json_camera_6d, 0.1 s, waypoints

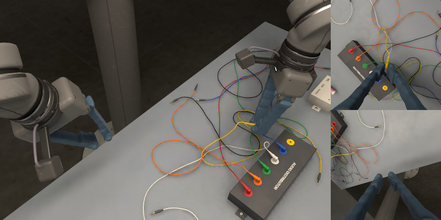R -124 48 560, 31 33 89, -85 52 10, 14. L 198 31 643, -17 73 67, 9 -66 74, 6. Camera 594, 0 -66 -75
{"right": {"position": [-0.124, 0.048, 0.560], "rotation": [0.433, 0.785, -0.443, -0.848, 0.522, 0.096], "gripper": 0.014}, "left": {"position": [0.198, 0.031, 0.643], "rotation": [-0.981, -0.187, -0.053, 0.086, -0.662, 0.745], "gripper": 0.006}}

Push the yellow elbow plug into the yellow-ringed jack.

{"right": {"position": [-0.128, 0.053, 0.566], "rotation": [0.435, 0.785, -0.440, -0.848, 0.522, 0.094], "gripper": 0.014}, "left": {"position": [0.276, 0.043, 0.650], "rotation": [-0.906, -0.292, 0.306, 0.423, -0.651, 0.630], "gripper": 0.000}}
